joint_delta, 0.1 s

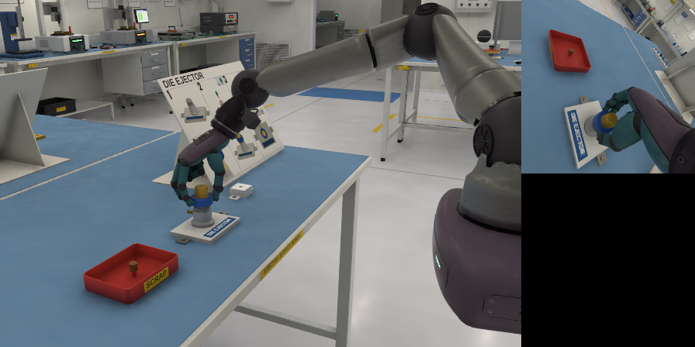R joints 70 70 70 87 -49 40 -32, 587 -185 69, -1 -1 -100, 86 51 -2, 37, tips 15 20 124, 24 72 125, 6 71 125, -10 41 57, -22 41 52. Torso joints 651. Base. Camera 232 711 444, 24 -92 -32, -97 -25 -1

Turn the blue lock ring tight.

R417329308595461289868485t502521495i498489497m500491497r499501499l500501499 B500500500
